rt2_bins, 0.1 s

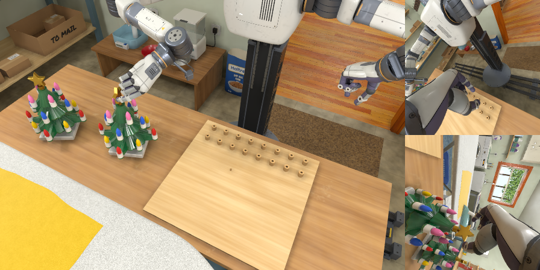R 612 -236 257, 29 -80 -52, 94 34 0, 37, tips 15 12 125, 15 83 125, 6 43 74, -10 41 65, -22 39 59. L 379 381 303, 0 0 -100, 61 79 0, 10, tips 15 -29 124, 15 -65 125, 6 -43 74, -10 -40 66, -22 -39 60. Base. Camera 1127 301 843, -59 -31 -74, -46 89 0

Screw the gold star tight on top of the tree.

0 129 129 130 140 136 126 158 128 128 128 128 128 128 128 128 128 128 127 128 128 128 128 128 128 128 128 128 128 228 128 128 128 128 128 128 128 128 128 128 128 128 128 128 128 128 128 128
